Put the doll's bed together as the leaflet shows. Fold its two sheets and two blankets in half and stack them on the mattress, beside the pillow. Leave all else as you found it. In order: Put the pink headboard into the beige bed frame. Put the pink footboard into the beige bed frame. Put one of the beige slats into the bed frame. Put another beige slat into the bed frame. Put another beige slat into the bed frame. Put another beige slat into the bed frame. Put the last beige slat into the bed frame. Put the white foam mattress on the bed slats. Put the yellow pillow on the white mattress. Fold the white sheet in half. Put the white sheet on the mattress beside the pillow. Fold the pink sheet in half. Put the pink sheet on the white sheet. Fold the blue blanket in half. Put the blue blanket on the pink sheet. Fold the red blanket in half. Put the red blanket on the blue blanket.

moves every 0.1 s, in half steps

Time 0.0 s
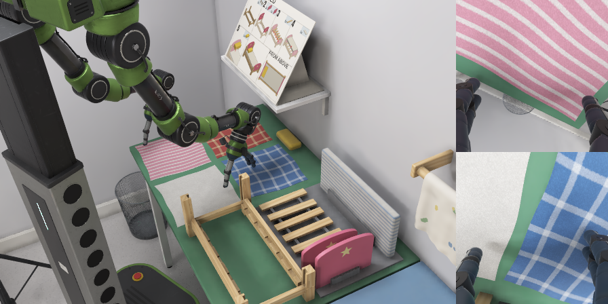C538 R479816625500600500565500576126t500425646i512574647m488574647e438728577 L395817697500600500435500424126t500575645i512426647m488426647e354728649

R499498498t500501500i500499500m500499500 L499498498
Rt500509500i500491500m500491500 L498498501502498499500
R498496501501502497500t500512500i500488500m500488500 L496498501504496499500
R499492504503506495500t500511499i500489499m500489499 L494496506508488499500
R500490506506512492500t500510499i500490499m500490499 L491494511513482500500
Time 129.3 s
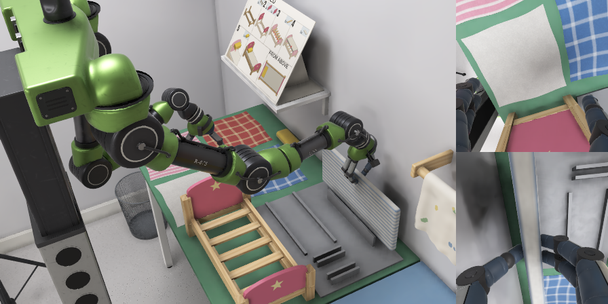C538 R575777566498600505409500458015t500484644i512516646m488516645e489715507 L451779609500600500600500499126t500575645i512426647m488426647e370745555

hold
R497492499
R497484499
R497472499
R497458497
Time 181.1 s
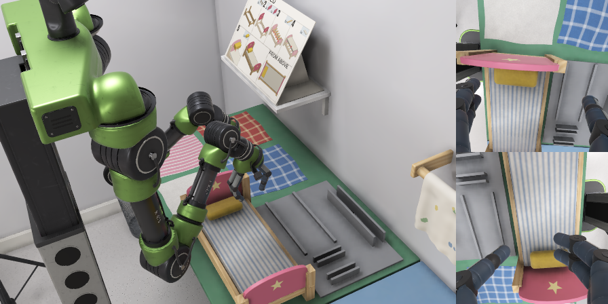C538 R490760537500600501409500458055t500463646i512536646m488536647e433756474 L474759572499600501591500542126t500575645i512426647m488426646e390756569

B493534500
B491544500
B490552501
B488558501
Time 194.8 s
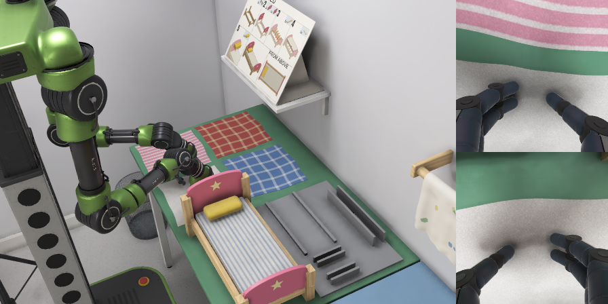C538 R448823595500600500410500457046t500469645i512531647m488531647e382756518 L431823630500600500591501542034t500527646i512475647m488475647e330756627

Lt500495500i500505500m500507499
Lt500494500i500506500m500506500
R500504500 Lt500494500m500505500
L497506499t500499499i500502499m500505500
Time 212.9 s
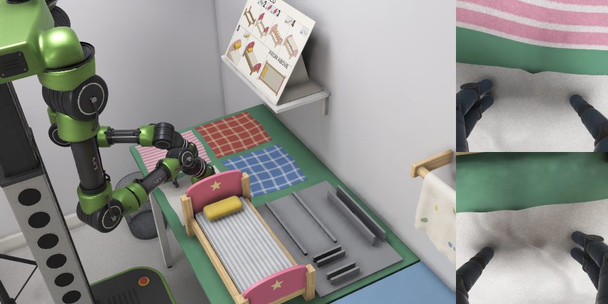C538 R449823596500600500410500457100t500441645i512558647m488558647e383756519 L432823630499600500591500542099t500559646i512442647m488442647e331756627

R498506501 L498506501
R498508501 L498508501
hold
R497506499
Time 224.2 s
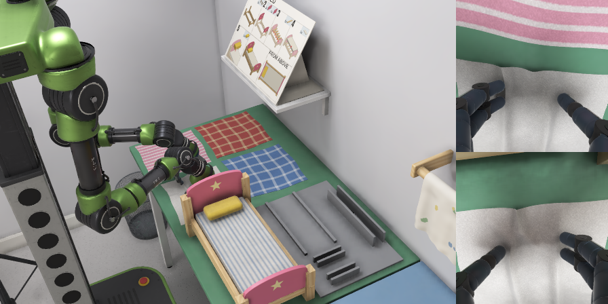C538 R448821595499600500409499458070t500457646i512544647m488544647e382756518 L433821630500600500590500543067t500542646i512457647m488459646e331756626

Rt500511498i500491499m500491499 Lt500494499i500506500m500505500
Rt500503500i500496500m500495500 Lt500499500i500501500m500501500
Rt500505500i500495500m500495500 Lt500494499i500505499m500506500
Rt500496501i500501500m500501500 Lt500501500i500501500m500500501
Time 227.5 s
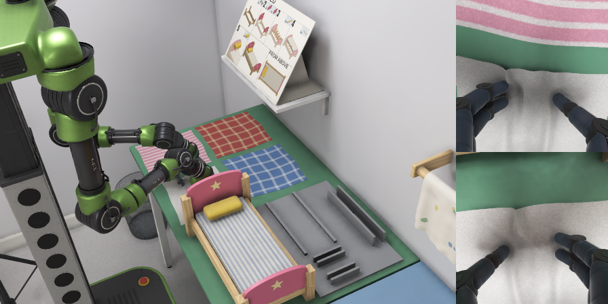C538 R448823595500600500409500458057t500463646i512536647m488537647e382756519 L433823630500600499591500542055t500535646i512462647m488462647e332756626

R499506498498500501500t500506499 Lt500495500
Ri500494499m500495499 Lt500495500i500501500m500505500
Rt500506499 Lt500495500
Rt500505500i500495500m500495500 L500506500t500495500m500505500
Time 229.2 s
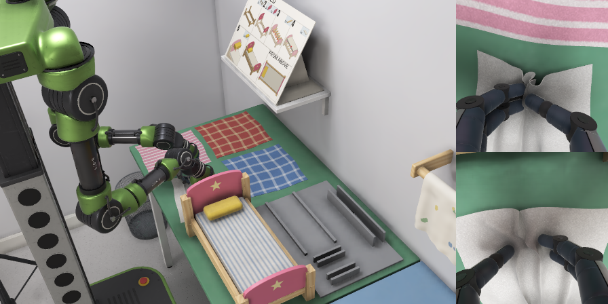C538 R448823595500600500409500458037t500469646i512516647m488530647e382756519 L433824630500600500591500542000t500500638i512484644m488485644e331756626

Ri500495500 Lt500491497m500511497
Ri500494500m500499500 Li500511496
Rt500506499i500495498m500496499 Lt500490496i500512496m500513496
Rt500515496i500489495m500489497 Lt500489495i500513496m500513495
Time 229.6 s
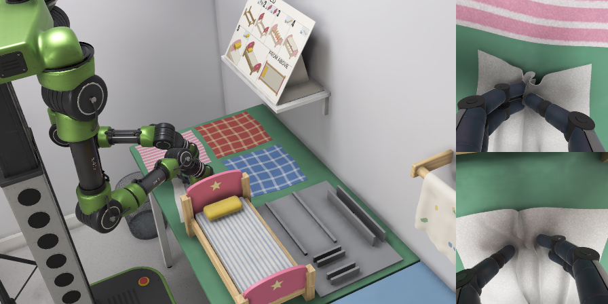C538 R448823595500600500409500458032t500471645i512512646m488527646e382756519 L433824630501600500591500542000t500500640i512484645m488484645e331756626

Rt500523492i500482492m500482495
Rt500522492i500484493m500483495 Li500514495
Rt500515495i500488496m500487497 Lt500489494m500514495
Rt500510497i500490497m500491498
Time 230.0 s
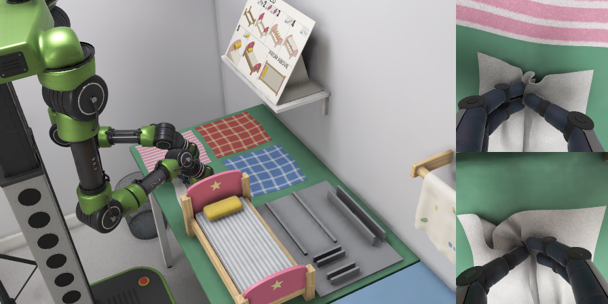C538 R448824595500600500409500458001t500488641i512501642m488511643e382756519 L433824630500600500591500542000t500499640i512483645m488484645e331756626

Rt500511496i500489496
Rt500512495i500487495m500492497
Rt500513495
hold
Ri500487494m500492497
Rt500514494i500486494
hold
Rm500492497
Rt500515493i500485493m500491497
hold
R499502498
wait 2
Rt500516493 L498502501
R499498498 L498500501
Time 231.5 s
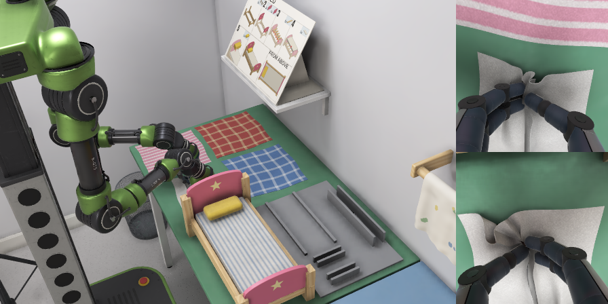C538 R448824595500600500409500458000t500488642i512500644m488509643e382756519 L433823630500600500591500542000t500500640i512483645m488484646e331756626

R499494498 L498494501m500514494
R499488498m500491496 L497488499
R499480498i500484492 L497480499
R499470498m500491496 L497472499
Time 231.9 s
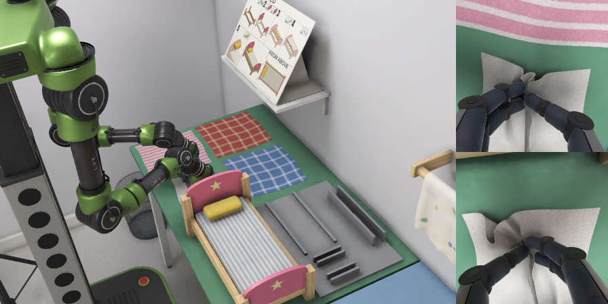C538 R448821595500600499409499458000t500488643i512500645m488508643e382756518 L433821630500600500591500542000t500500640i512483645m488485645e331756626

R500462500 L498464501
R498456501 L498458501
R500452500t500517492 L498450501
R500448500 L498448501
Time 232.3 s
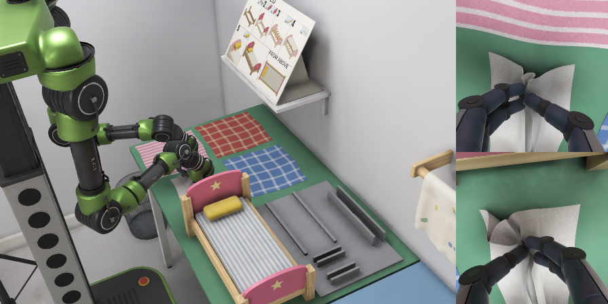C538 R449814595500600500409500458000t500488643i512500645m488508643e382756518 L433814630501600500591500542000t500500640i512483645m488485645e331756626

R500446500 L498444501
R499444498 L498444501
R499442498 L498442501
R499442498m500491496 L498444501
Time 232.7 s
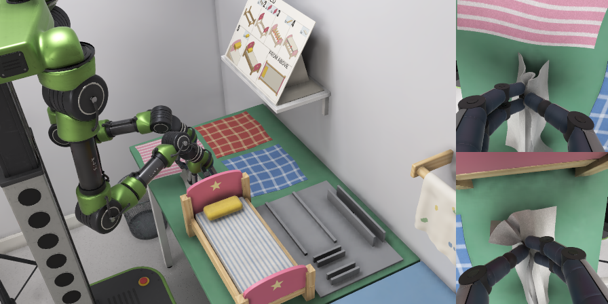C538 R449805595500600500409500458000t500488643i512500645m488508643e382756518 L433805630501600500591500542000t500500640i512483645m488485645e331756626

R500442500 L498444501
R498444501 L498444501
R497446499 L498444501
R497448499 L498448501
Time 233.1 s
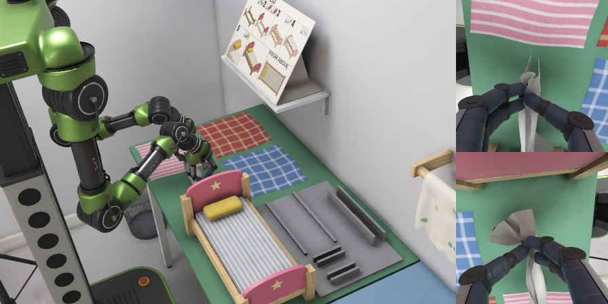C538 R449796595500600500409500458000t500488643i512500645m488508643e383756519 L433796630501600500591500542000t500500640i512483645m488485645e332756626

R499454498 L498454501
R499462498 L498462501
R500470500 L497472499
R499480498 L497480499
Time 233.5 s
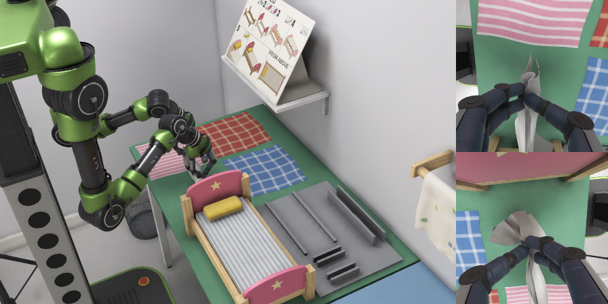C538 R449790595500600500409500458000t500488643i512500645m488508643e384756521 L433790630501600500591500542000t500500640i512483645m488485645e333756626

R500486500 L497488499
L498494501
hold
L498498501
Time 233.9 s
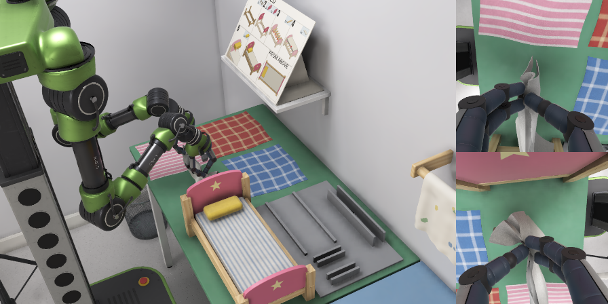C538 R449788595500600500409500458000t500488643i512500645m488508643e384756521 L433789630500600500591500542000t500500640i512483645m488485645e334756626

hold
hold
hold
hold
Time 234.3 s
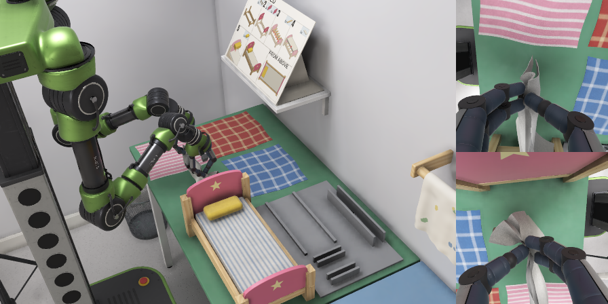C538 R449788595500600500409500458000t500488643i512500645m488508643e384756521 L433788630500600500591500542000t500500640i512483645m488485645e334756626

hold
hold
R502496499 L501496502
R504492501 L505492503
R514486504 L513484506
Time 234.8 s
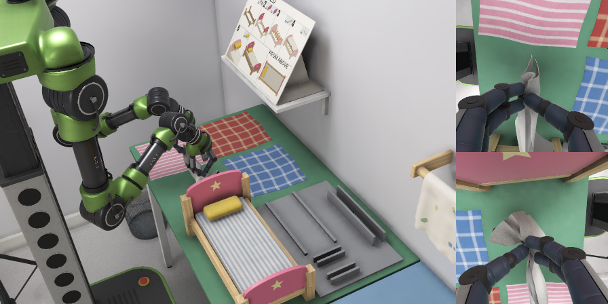C538 R449788596500600499409500458000t500488643i512500645m488508643e384756522 L434788630500600500591500542000t500500640i512483645m488485645e334756626

R522478510 L520478510
R532468515 L531468517
R540460520 L540462520
R547456522 L548456524
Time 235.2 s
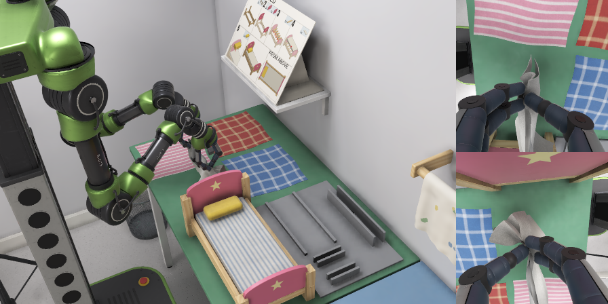C538 R455783598500600500409500458000t500488643i512500645m488508643e388757527 L439783633500600500591500542000t500500640i512483645m488485645e341757626

R555452526 L553454527
R559452527 L558454529
R562454528 L563454530500500500500
R564458529 L563458532
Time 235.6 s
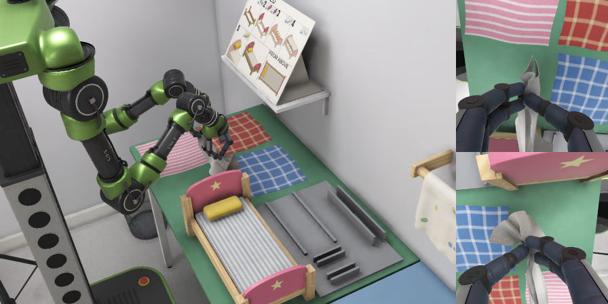C538 R465775603500600500409499458000t500488643i512500645m488508643e396756536 L450775638500600500591500542000t500500640i512483645m488485645e353756627

R567460531 L565460531
R567464531 L565464531
R567466531 L567466531
R564468529 L565468531
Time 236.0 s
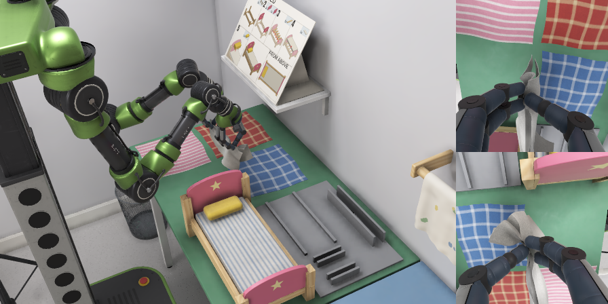C538 R477770608499600499409499458000t500488643i512500645m488508643e406753545 L461770643500600499591500542000t500500640i512483645m488485645e367753628

R560470529 L560470529
R550474524 L550476524
R540478518 L540480518
R528484514 L528486514
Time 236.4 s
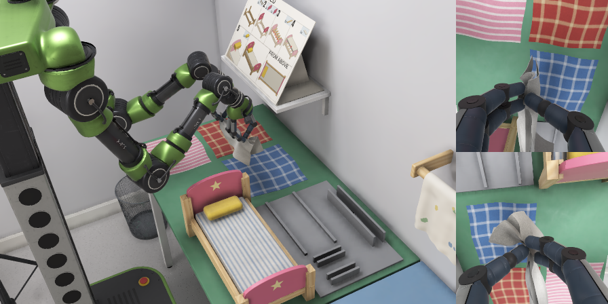C538 R485766612499600499409499458000t500488643i512500645m488508643e414749551 L470766647500600499591500542000t500500640i512483645m488485645e376749630

R518490509 L516490510
L508492506
hold
hold
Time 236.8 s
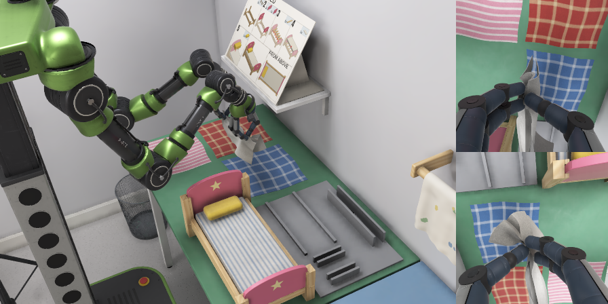C538 R487765613500600499409500458000t500488643i512500645m488508643e416748553 L472765648500600500591500542000t500500640i512483645m488485645e379748631

R499498498
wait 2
B500498500
B500491500
B500482500
B500472500
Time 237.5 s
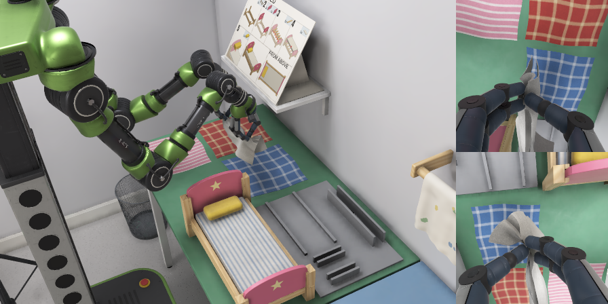C538 R488765611500600499409500458000t500488643i512500645m488508643e417748549 L473765646500600499591500542000t500500640i512483645m488485645e381748627

B500463500
B500455500
B500448500
B500443501
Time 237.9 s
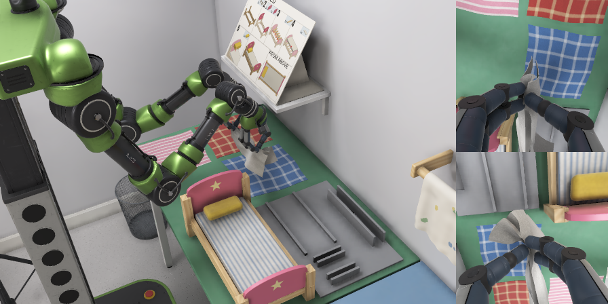C538 R497765593500600499409500458000t500488643i512500645m488508643e425748532 L481765627500600499591500542000t500500640i512483645m488485645e389748610

B500439501
B500436500
B500434500
B500433500
